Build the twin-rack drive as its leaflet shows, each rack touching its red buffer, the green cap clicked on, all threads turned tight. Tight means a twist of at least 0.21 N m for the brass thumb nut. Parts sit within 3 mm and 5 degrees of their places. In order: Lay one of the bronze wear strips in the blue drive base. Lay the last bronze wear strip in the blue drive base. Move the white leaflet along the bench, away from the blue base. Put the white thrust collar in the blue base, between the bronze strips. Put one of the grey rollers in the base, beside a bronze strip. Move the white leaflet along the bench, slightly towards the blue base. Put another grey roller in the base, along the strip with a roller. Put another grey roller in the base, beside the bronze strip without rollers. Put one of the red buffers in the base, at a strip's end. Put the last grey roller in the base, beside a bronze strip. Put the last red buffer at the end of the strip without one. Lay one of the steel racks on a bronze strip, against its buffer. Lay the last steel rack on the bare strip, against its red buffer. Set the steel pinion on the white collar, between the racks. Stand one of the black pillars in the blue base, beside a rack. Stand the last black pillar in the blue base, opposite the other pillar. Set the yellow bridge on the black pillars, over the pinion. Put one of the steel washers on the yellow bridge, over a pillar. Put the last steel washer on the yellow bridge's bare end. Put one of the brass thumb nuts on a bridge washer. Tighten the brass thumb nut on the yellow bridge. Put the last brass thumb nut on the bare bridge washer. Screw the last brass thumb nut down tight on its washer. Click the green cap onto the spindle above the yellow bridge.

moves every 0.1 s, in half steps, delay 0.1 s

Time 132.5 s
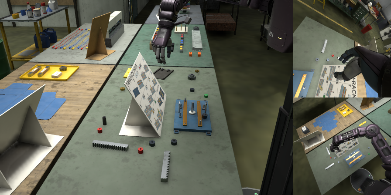C527 R512594519514598516437521425036t513515604i520564605m505563605r492533556l482533550e559532582

R445526599502572501500
R446526598502572501500
R448526599502572501500e508504519
R449526597500570500500e506504512
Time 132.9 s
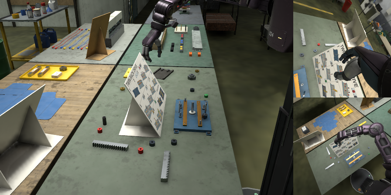C527 R501599539520598508409521465036t513515604i520564605m505563605r492533556l482533550e561533588

R450524593500566500500
R457522581502558501500
R465518567502550501500
R477510545502534501500
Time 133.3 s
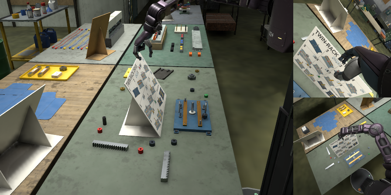C527 R493604554521598499402521500036t513515604i520564605m505563605r492533556l482533550e561535589

R488506529502522501500
R496502512
hold
hold
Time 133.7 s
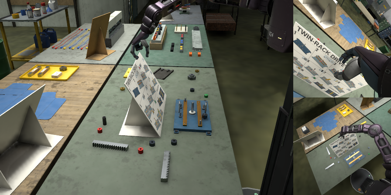C527 R490605560521598497403521514036t513515604i520564605m505563605r492533556l482533550e561537589

hold
hold
hold
R504498495
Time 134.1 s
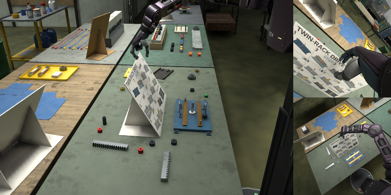C527 R490605560521598497403521513036t513515604i520564605m505563605r492533556l482533550e561537589

hold
hold
hold
R493500499
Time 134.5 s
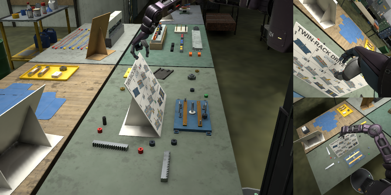C527 R490605560521598497403521513036t513515604i520564605m505563605r492533556l482533550e561537589

R480504502
R461514505
R449524506
R455534505500502500500
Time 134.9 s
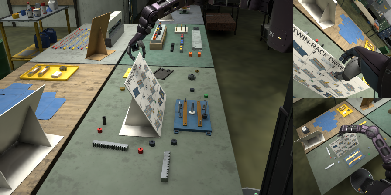C527 R483608561521598497403521513036t513515604i520564605m505563605r492533556l482533550e558542582

R472542503
R492546501
R504546498t500505500i500495500m500496500
R510538497502500501500
